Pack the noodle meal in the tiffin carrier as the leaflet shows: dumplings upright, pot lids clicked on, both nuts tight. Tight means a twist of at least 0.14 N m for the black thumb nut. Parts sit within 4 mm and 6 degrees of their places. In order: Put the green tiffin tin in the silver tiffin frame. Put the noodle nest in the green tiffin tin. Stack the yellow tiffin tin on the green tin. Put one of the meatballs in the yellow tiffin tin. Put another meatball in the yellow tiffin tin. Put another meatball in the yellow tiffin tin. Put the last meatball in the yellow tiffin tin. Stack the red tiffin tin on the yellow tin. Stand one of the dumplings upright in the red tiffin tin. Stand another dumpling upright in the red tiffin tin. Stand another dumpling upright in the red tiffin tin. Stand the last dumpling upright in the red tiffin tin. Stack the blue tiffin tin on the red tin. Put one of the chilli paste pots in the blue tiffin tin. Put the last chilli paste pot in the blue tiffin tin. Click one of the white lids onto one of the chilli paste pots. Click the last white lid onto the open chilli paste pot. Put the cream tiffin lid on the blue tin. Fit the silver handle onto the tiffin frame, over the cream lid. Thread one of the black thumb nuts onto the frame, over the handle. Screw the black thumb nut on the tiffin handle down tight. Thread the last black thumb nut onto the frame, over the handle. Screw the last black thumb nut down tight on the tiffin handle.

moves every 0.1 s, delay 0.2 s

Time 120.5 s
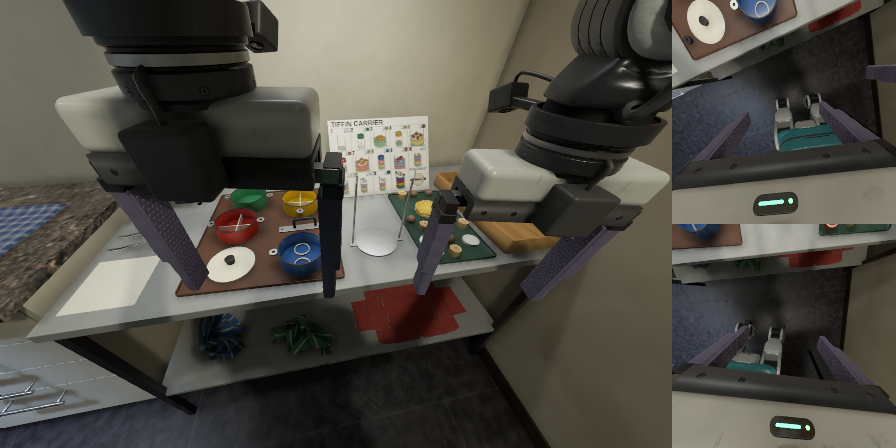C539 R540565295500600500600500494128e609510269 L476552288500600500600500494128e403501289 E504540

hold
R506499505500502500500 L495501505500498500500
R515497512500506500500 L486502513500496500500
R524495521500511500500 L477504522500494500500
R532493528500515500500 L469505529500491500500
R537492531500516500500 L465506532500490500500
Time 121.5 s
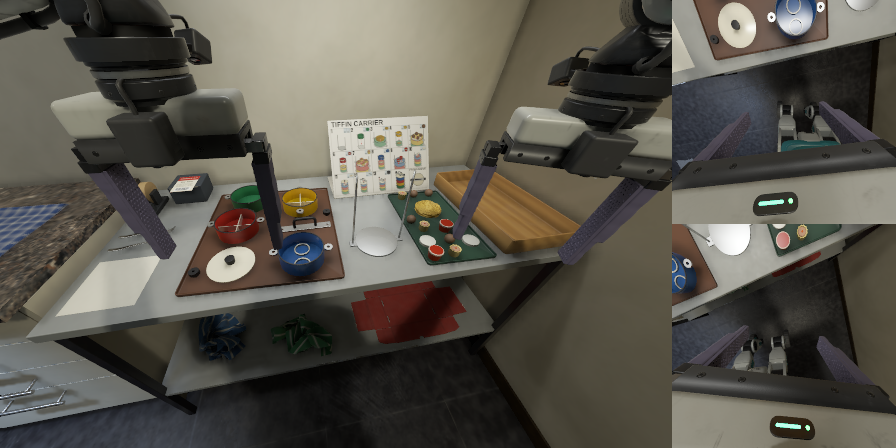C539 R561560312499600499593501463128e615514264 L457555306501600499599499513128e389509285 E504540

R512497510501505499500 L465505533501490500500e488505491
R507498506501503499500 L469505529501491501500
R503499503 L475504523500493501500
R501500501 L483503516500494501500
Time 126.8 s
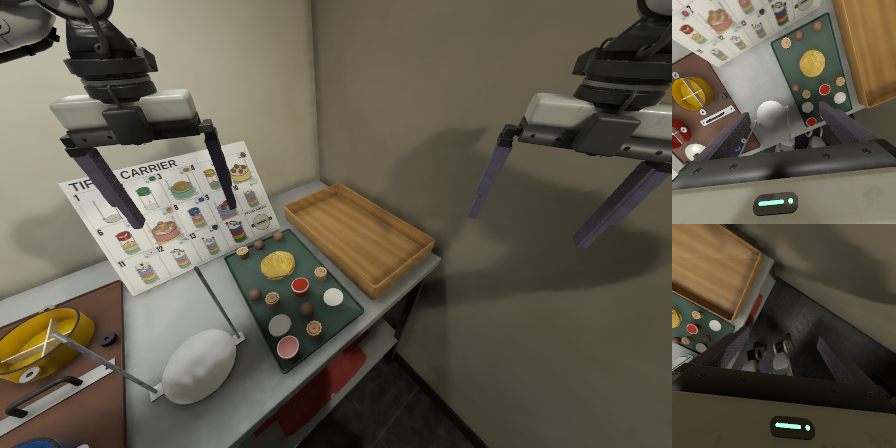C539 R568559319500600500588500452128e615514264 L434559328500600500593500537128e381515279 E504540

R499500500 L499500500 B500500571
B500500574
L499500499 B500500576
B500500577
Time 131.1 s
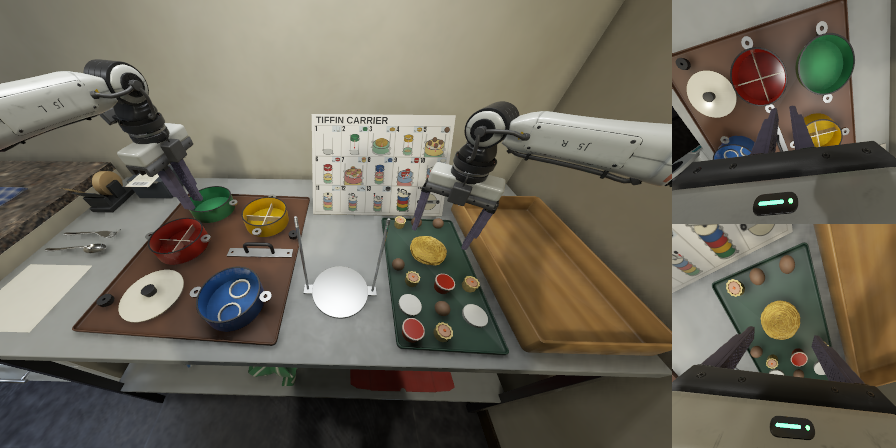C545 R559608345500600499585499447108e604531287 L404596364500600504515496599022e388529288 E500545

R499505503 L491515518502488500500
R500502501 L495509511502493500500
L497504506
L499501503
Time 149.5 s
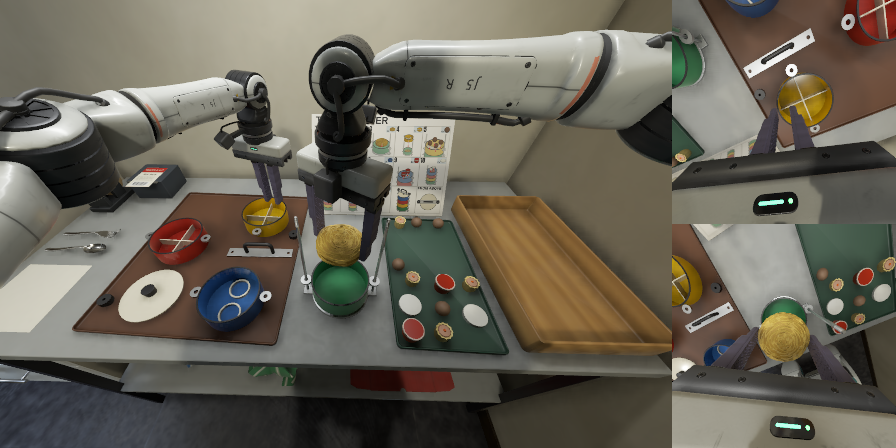C545 R498586320500600500582500442091e570515299 L453600373500600500406500535022e425529303 E500545

R500514500
R500506500
R500502500
hold
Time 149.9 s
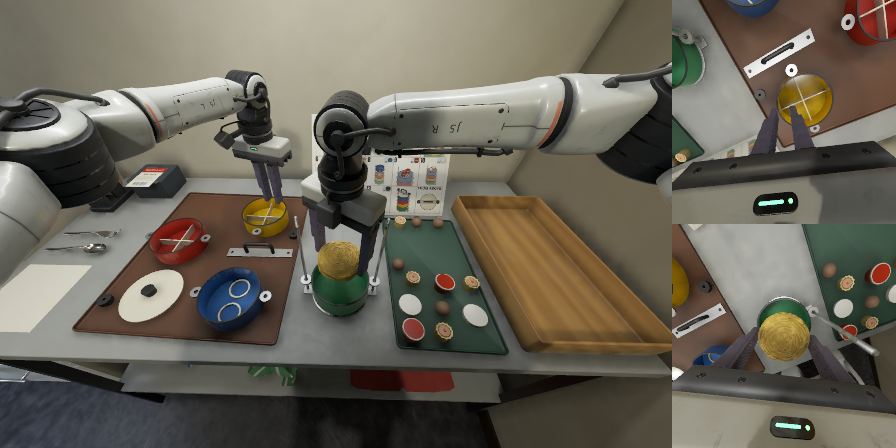C545 R498596320500600500582500442091e570520301 L453600373500600500406500535022e425529303 E500545

R500500500
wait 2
R500509500
R500521500
R500533500
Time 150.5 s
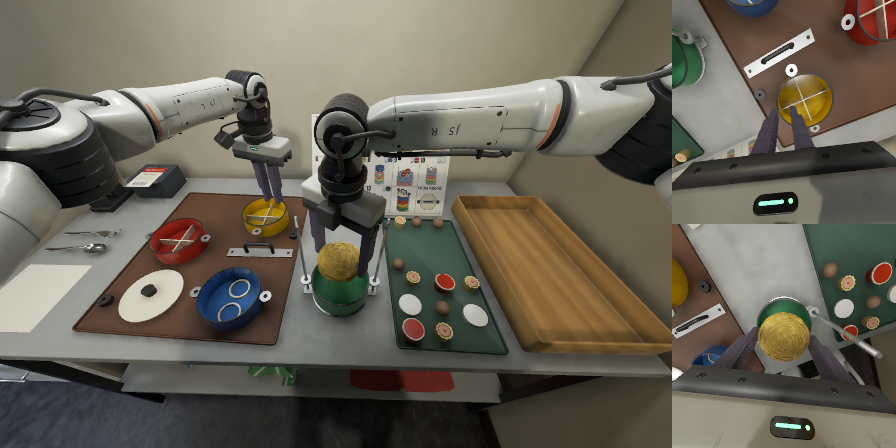C545 R498597320500600500582500442091e570521301 L453600373500600500406500535022e425529303 E500545

R500540500
R500540500
R500536500
R500524500
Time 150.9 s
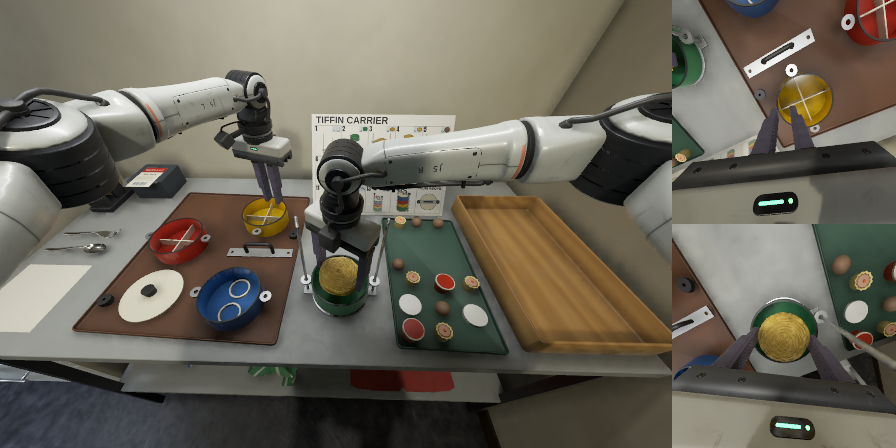C545 R498613320500600500582500442091e569528302 L453600373500600500406500535022e425529303 E500545

R500511500
R500503500
hold
hold
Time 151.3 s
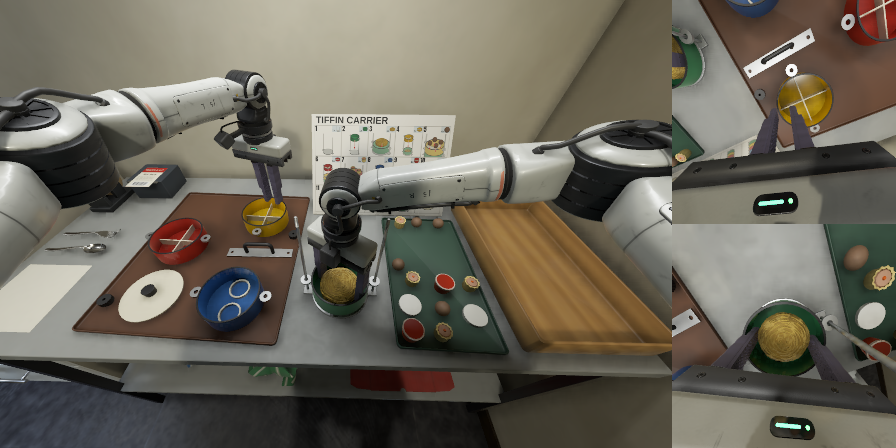C545 R498622320500600500582500442091e568534303 L453600373500600500406500535022e425529303 E500545

R500500500500500500503
hold
R500494500
R500484500
R500470500
R500456500
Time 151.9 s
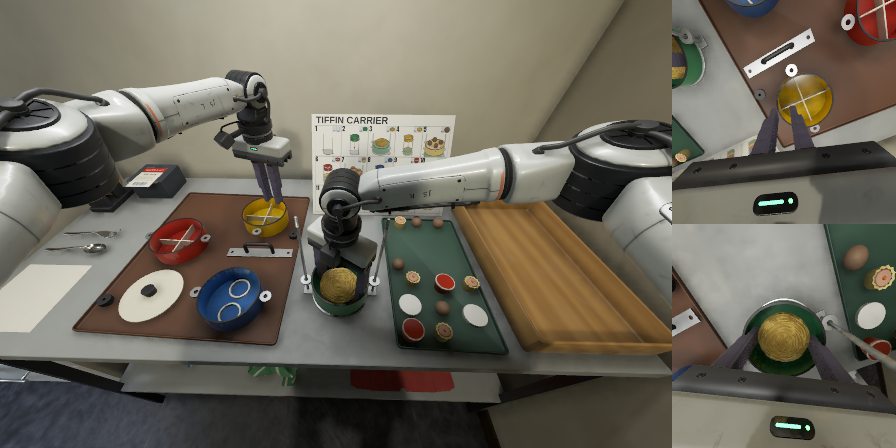C545 R498621320500600500582500442091e568533303 L453600373500600500406500535022e425529303 E500545

R500452500e504473495
R500459500
R500474500
R500490500
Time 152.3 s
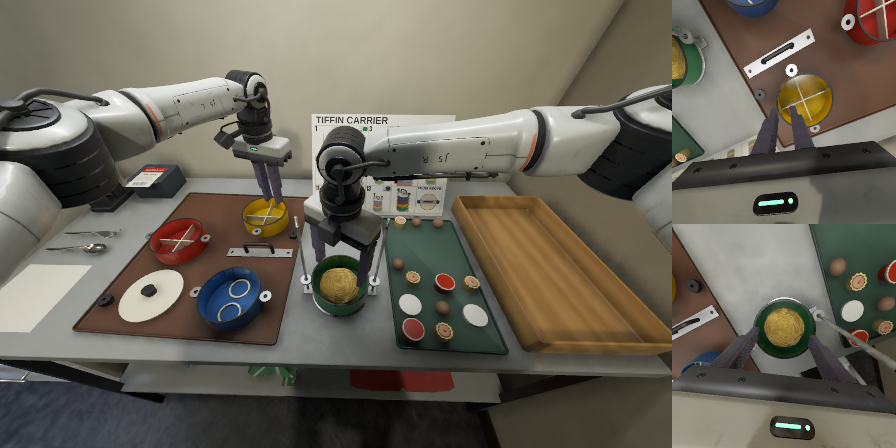C545 R498603320500600500582500442094e570524302 L453600373500600500406500535022e425529303 E500545

R500498500
hold
hold
R507497490500501501460 L506512500
R515494478499503501460 L511522500
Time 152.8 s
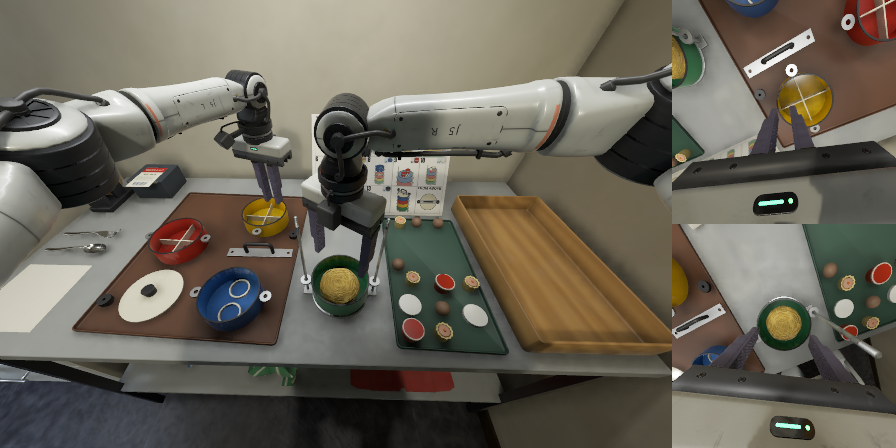C545 R498596320500600500582500442094e570521301 L453600373500600500406500535022e425529303 E500545

R523492468499504501460 L510518499
R528490461498505501500 L505509500
R533492461497506501460 L502504500
R539498466497506502477e544498478
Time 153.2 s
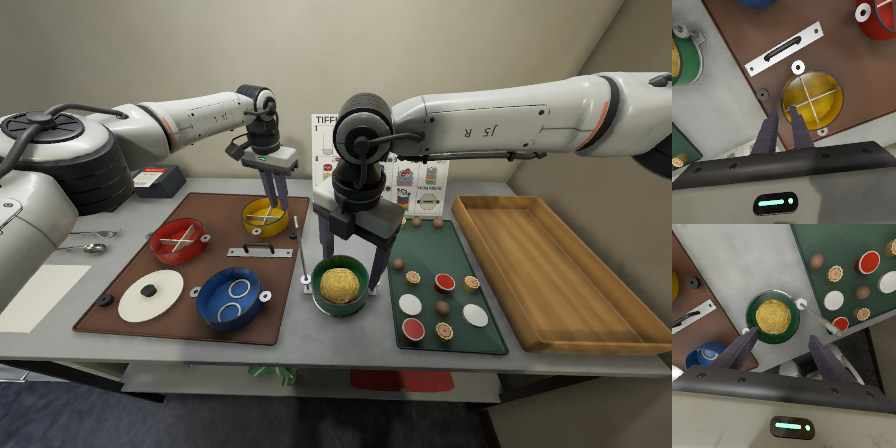C545 R504594311498600500579501439090e578519298 L456606373500600500406500535022e427532304 E500545

R544508480497506502500
R547516493497507501500 L500500500
R546522504497506501500
R544525511497505501500
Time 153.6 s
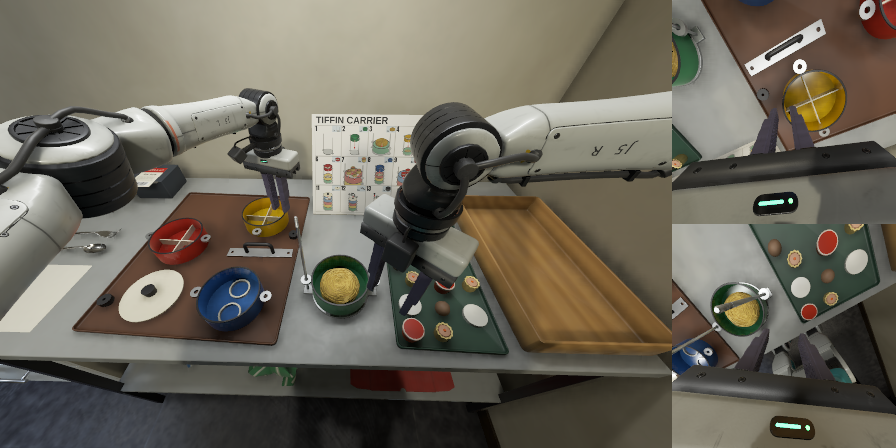C545 R521594298495600497573502432050e598519289 L457607373500600500406500535022e427533304 E500545

R544527514497505501500
R542526515498505501500e523513475
R534521513499505500500e516509481
R526515510500504500500e512508485
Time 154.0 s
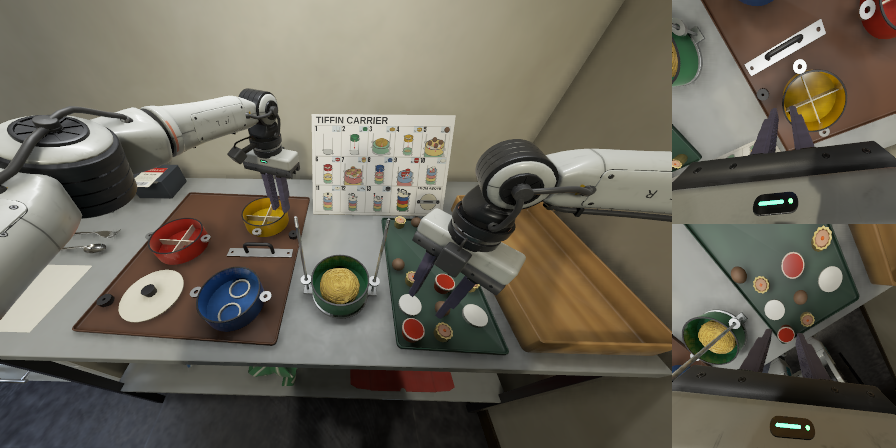C545 R541604301492599493567501426046e615529276 L457607373500600500406500535022e427533304 E500545

R517510507500502500500
R511507504500501500500
R505504502
R502501501
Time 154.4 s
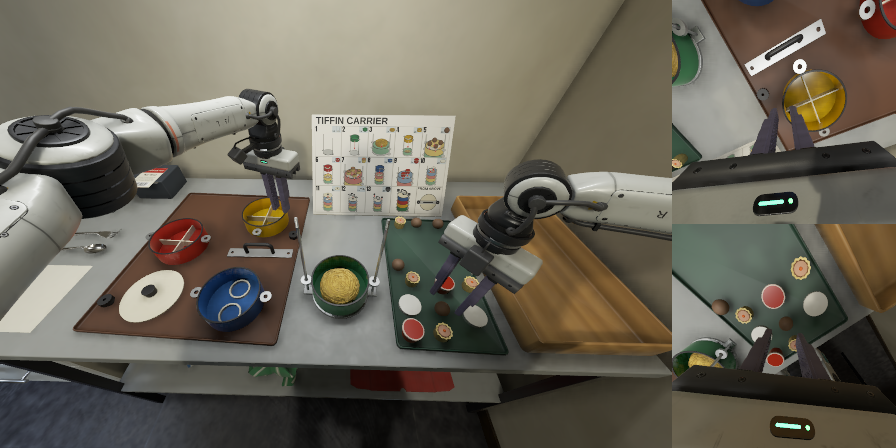C545 R553612306490599493563500422046e621532269 L457608373500600500406500535022e427533304 E500545

hold
hold
hold
L500511500
L501522500
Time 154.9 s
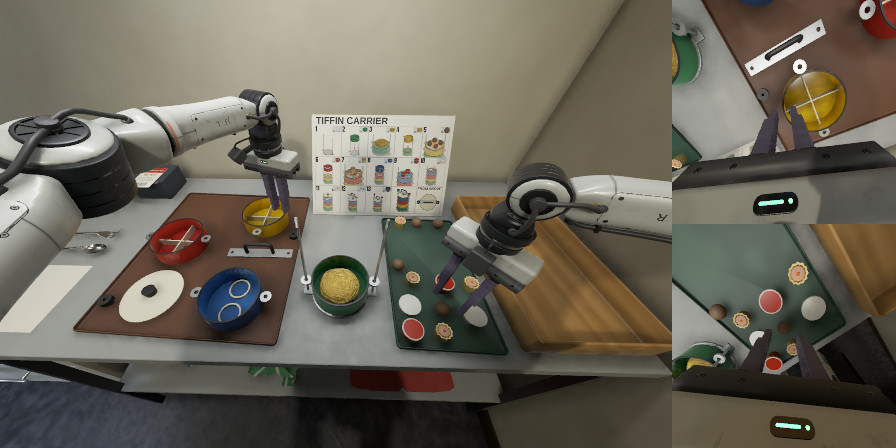C545 R555613306490599493563500422046e621533268 L457608373500600500406500535022e427533304 E500545

L501526500
L500523501500500499500
L499513500
L500504500500500500500
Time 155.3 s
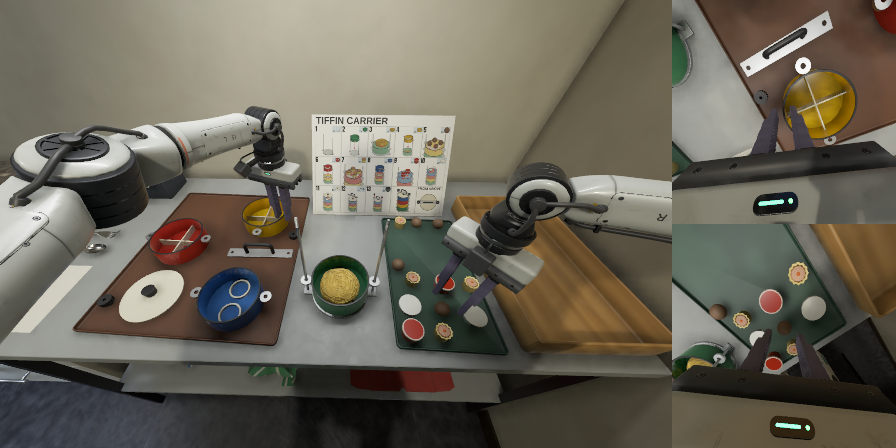C545 R555613306490599493563500422046e621533268 L457617373500600500406500535022e428537304 E500545

hold
hold
L500500500500500500478
hold
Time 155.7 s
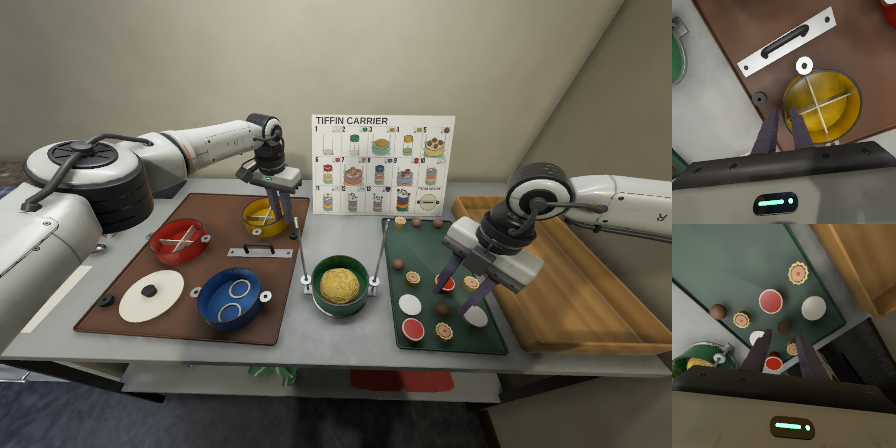C545 R555613306490599493563500422046e621533268 L457619373500600500406500535022e429539304 E500545

hold
hold
hold
hold
L500497500
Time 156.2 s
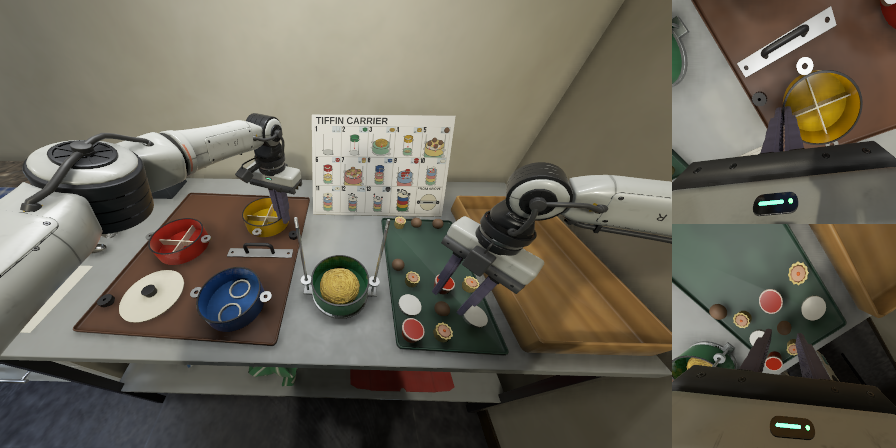C545 R555613306490599493563500422046e621533268 L457619373500600500406500535004e429539304 E500545

L500484500500503500500
L500468500500506500500
L500454500500510500500
L500447500500514500500
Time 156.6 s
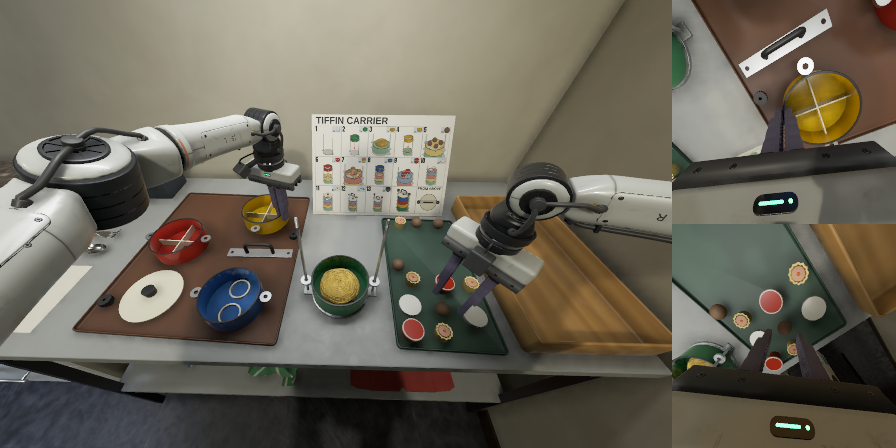C545 R555613306490599493563500422046e621533268 L457614373500600500407500538004e428538304 E500545

L500445500500516500500
L500445500500516501500
L500445500500516501500
L501445499500517500500
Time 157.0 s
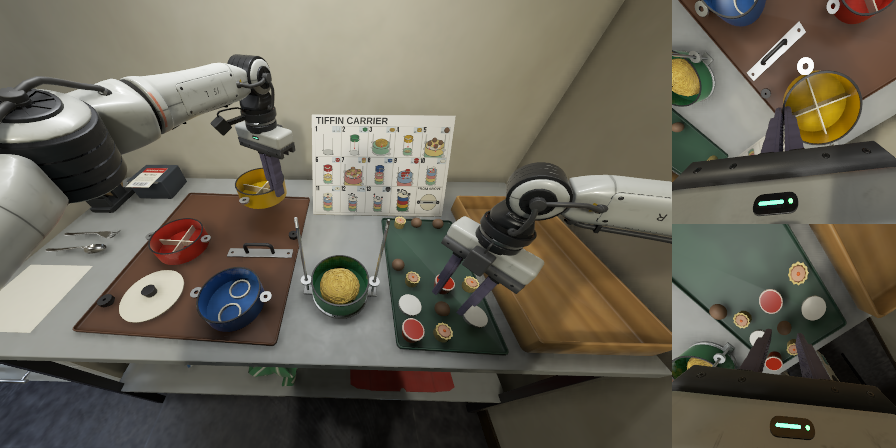C545 R555613306490599493563500422046e621533268 L457591373501600500418501557004e428527303 E500545

L506449496500518500500
L513456492500518501500
L523469487500519501500
L531482482500519501500
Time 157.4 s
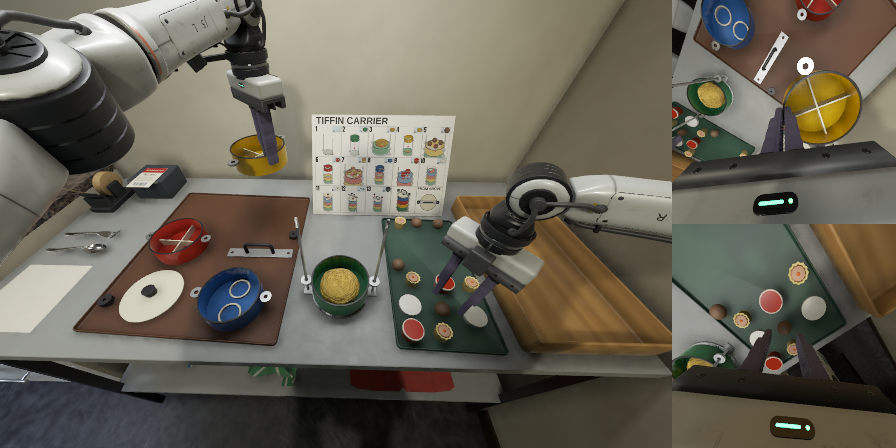C545 R555613306490599493563500422046e621533268 L459568372501600500436501577004e437518302 E500545

L538496477500518500500
L543504473500517500500e490490495
L543508468500517500500
L540508463500518499500
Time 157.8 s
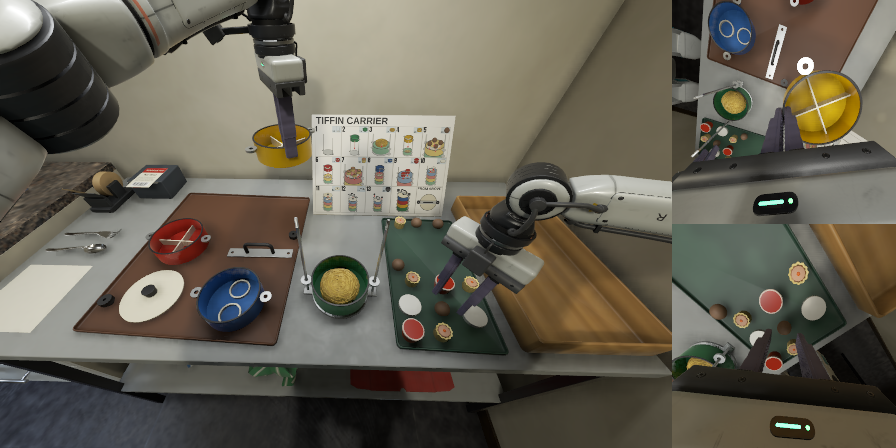C545 R555613306490599493563500422046e621533268 L474562363500600500460500592004e438512300 E500545

L531505457500519499500
L521503451500518499500
L513502447499517499500
L506500446499517500500
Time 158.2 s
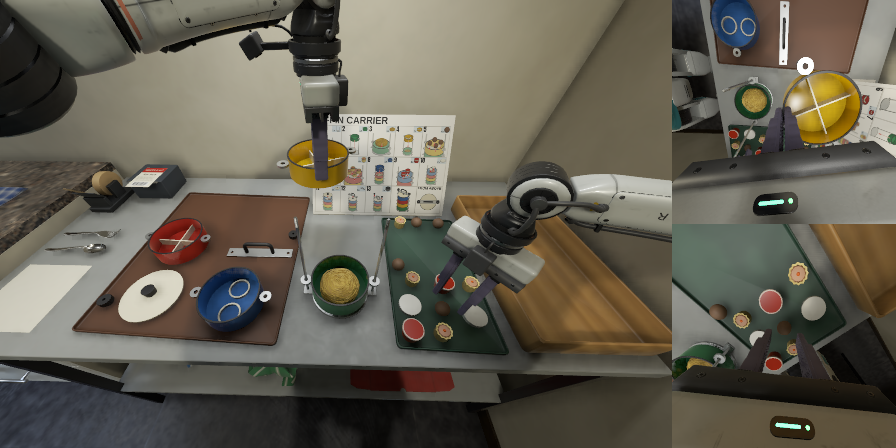C545 R555613306490599493563500422046e621533268 L489565345500600501488499599004e433508298 E500545

L503499445499517500500e479491492
L502499446499516500500e482491492
L501499453499513500500e487494494
L501499463499511499500e491496496
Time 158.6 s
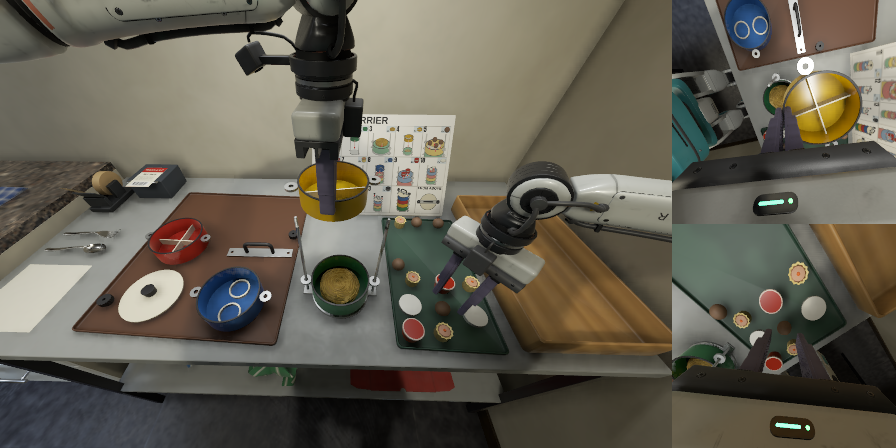C545 R555613306490599493563500422046e621533268 L492565321500600501515500599004e423504295 E500545

L501500475499508500500
L501500486500504500500
L501499493
L500499497
